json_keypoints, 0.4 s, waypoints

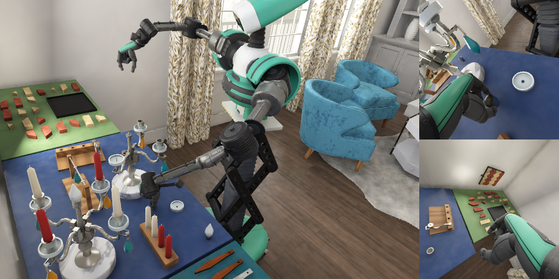R 498 -302 415, 2 5 -100, 83 -56 -1, 24, tips 15 20 124, 15 74 125, 6 44 74, -10 41 66, -22 40 59. L 451 233 48, 0 0 -100, 10 100 0, 13, tips 15 -27 124, 15 -65 125, 6 -44 69, -10 -40 61, -21 -41 55. Base. Camera 562 1089 891, -29 -80 -52, -95 29 9
{"right": {"points": [495.2, -307.4, 534.9, 479.8, -289.5, 415.2, 516.4, -314.1, 415.0], "thumb": [14.6, 19.7, 124.1], "index": [15.3, 73.9, 125.4], "middle": [6.4, 43.7, 73.7], "ring": [-9.9, 40.6, 65.7], "little": [-21.8, 39.5, 59.2]}, "left": {"points": [450.6, 232.9, 168.0, 452.2, 249.2, 48.0, 448.9, 216.3, 48.1], "thumb": [14.8, -26.5, 124.1], "index": [14.9, -65.4, 125.4], "middle": [6.2, -43.8, 68.7], "ring": [-9.8, -40.0, 60.9], "little": [-20.9, -40.6, 54.7]}, "base": [0.0, 0.0, 0.000]}

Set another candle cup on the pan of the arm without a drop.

{"right": {"points": [494.8, -307.3, 535.1, 479.5, -289.6, 415.3, 516.0, -314.0, 415.1], "thumb": [14.8, 19.8, 124.2], "index": [15.3, 73.6, 125.4], "middle": [6.4, 43.6, 73.2], "little": [-20.9, 39.6, 58.6]}, "left": {"points": [455.9, 238.5, 240.2, 460.5, 247.9, 120.2, 461.2, 227.6, 120.4], "thumb": [16.0, -43.9, 119.2], "index": [17.3, -48.8, 120.4], "middle": [6.2, -43.8, 65.3], "ring": [-9.7, -41.1, 57.2], "little": [-21.2, -41.3, 52.0]}}
